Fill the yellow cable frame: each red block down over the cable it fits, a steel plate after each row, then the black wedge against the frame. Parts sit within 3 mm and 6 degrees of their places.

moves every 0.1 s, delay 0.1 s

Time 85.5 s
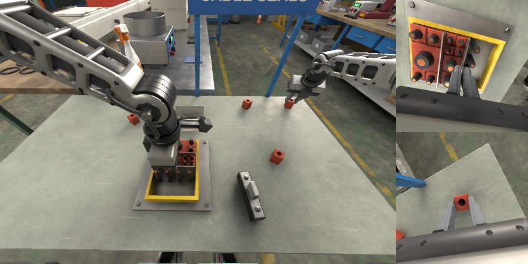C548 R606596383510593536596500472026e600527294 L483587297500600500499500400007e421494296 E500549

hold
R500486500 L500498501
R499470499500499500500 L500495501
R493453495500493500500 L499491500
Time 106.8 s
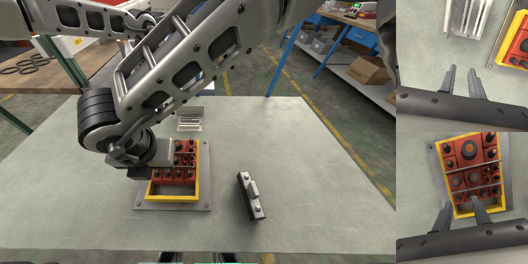C548 R476581293500598520600500500038e536490295 L468576356500600500499500400024e423505302 E500549

R559491497490497500500 L542508519
R560494497490497499500 L539508517
R560496496490498499500 L528507513
R561496496489498499500 L517505508
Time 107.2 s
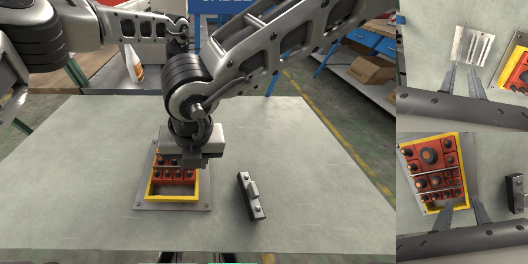C548 R503577292500600503600500505038e571490296 L488580364500600500499500400024e447515308 E500549

R561496497489497499500 L507502504
R560496497490497498500 L502501501
R557496497490497498500
R552496498490497498500e544514471
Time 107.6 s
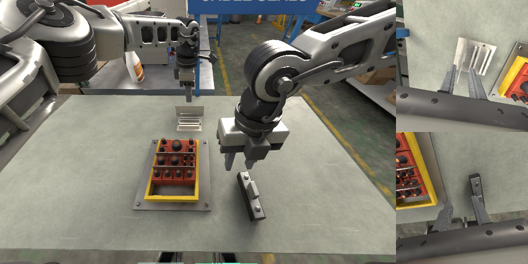C548 R529575290501599488600500509038e599497285 L491581366500600500499500400024e449516308 E500549

R539497499491498498500
R525498500493498498500
R512499500
R504500500499500499500
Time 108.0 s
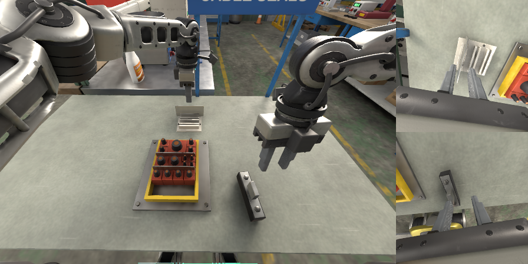C548 R544574289502597476599500512038e608501279 L491581366500600500499500400024e449516308 E500549

hold
hold
hold
hold
L500508500500500499500
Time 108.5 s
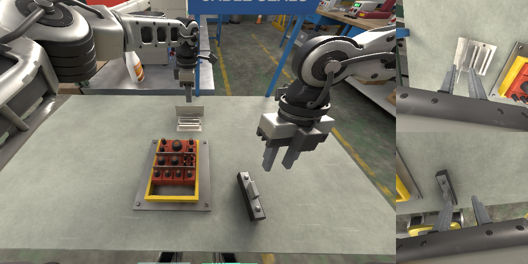C548 R545574289503597476599500512038e608501279 L491581366500600500499500400024e449516308 E500549

L500516500
L500518500
L500515500
L500512500
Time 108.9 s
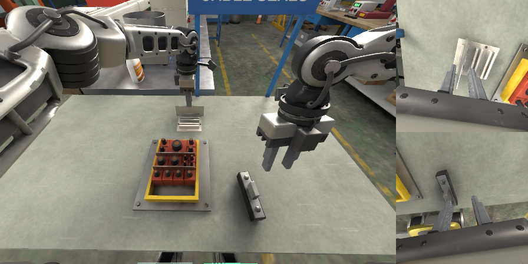C548 R545574289503597476599500512038e608501278 L491587366501600500499500400024e449519308 E500549

L500511500
L500507500
L500504500
hold
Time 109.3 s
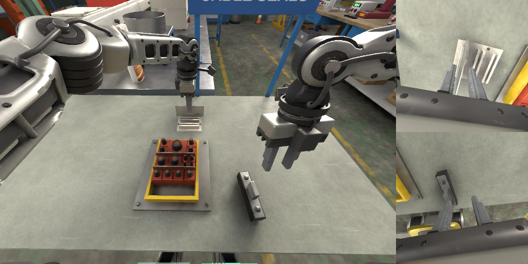C548 R545574289503597476599500512038e608501279 L491591366501600500499500400024e449521309 E500549

hold
L500500500500500500476
hold
hold
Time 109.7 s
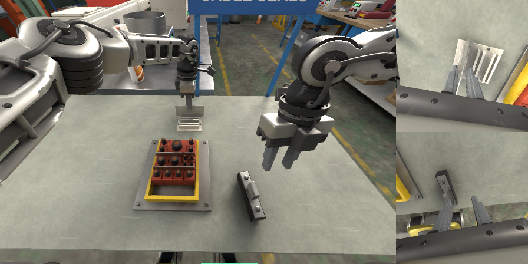C548 R545574289503597476599500512038e608501279 L491591366501600500499500400004e449521309 E500549

hold
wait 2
L500488500
L500473499
L500457496e496472496
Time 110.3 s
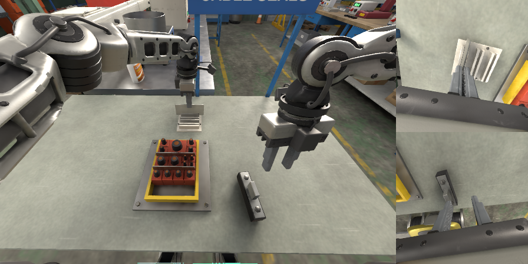C548 R545574289503597475599500512038e608501278 L491588366500600500499500400004e449520308 E500549

L499449489
L497457474
L496472460
L495484450
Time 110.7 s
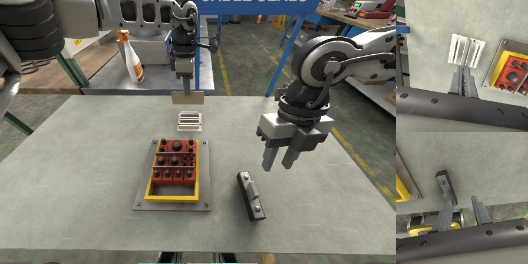C548 R545574289503597475599500512038e608501279 L490570358500600501499501400004e443507306 E500549

L494493445
L494498442e471477483
L494500442e476478482
L494500441
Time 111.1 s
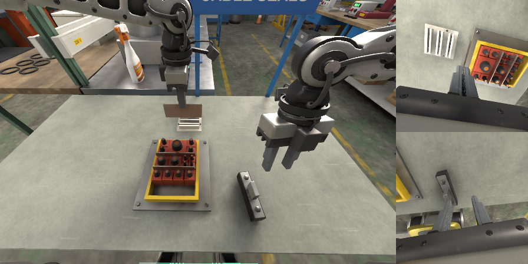C548 R545574289503597475599500512038e608501278 L487567334500600501499501400004e428494299 E500549

L494500441
L494500442
L494500442e489485484
L495503444e494485486
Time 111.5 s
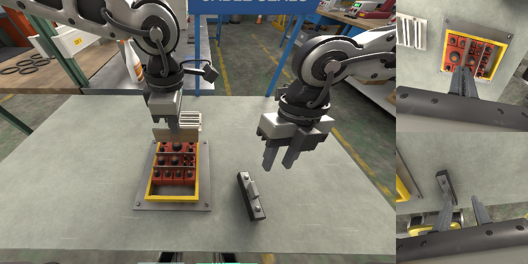C548 R545574289503597475599500512038e608501278 L484567308500600501499501400004e420487291 E500549

L495507449e498489489
L496511463
L498512479
L500508491
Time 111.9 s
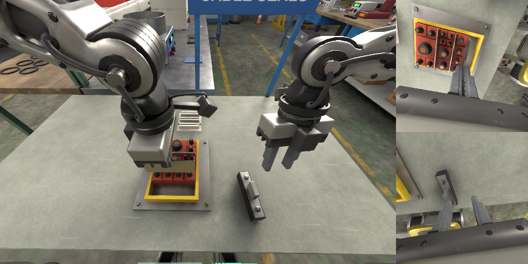C548 R545574289503597476599500512038e608501279 L482570289500600501499501400004e418482287 E500549

hold
hold
hold
L500506501
L500512501
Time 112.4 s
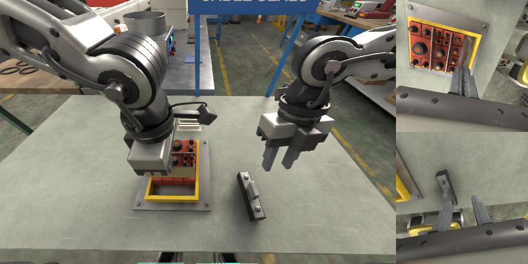C548 R545574289503597476599500512038e608501279 L482572288500600500499500400004e419482287 E500549

L500516500
L500517499
L500516499
L500514500
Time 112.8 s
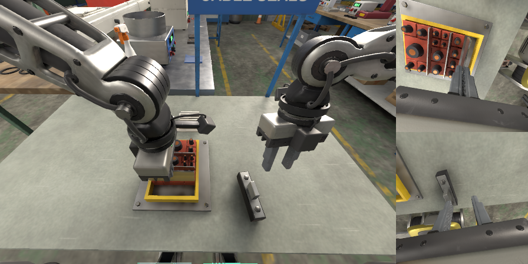C548 R545574289503597476599500512038e608501279 L482579288500600500499500400004e422485291 E500549

L500514501
L500514501e509503505
L500513501
L500512500
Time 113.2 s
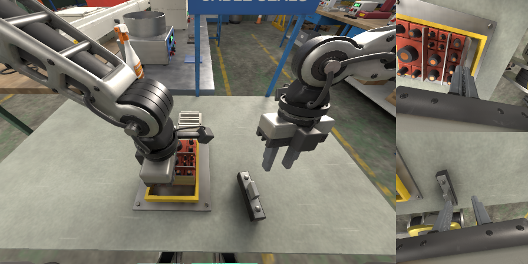C548 R545574289503597476599500512038e608501279 L482586288500600500499500400004e425487294 E500549

L500509500
L500507500
L500505500
hold
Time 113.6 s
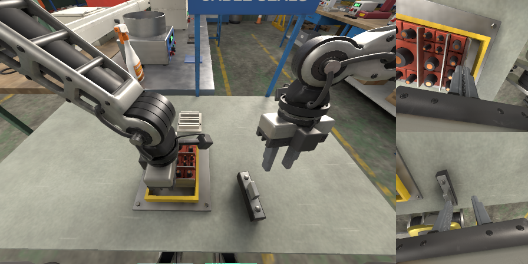C548 R545574289503597476599500512038e608501279 L482590288500600500499500400004e427489295 E500549

L500501500
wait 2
L500501500500500500510
L500501500500500500505
hold
